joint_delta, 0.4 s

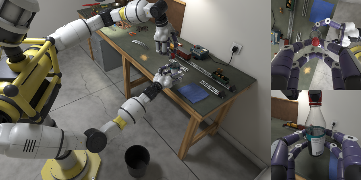R joints 55 -13 -51 53 -122 9 -127, 962 399 1007, 61 80 2, 77 -59 22, 65, tips 30 -45 234, 29 45 234, -29 47 234, -29 -47 234. L joints 104 40 -83 76 -95 95 -94, 897 416 1145, 30 3 -95, -60 -77 -21, 27, tips 31 24 234, 29 -28 234, -29 -10 228, -29 10 229. Torso joints 593. Camera 699 -719 1858, -3 72 -70, 100 4 -1

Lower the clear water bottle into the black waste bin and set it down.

R514510478500532502498485t500524493i500466490m500463488r500536488 L501499499495500500431485t498474489i498538483m500518491r500482492
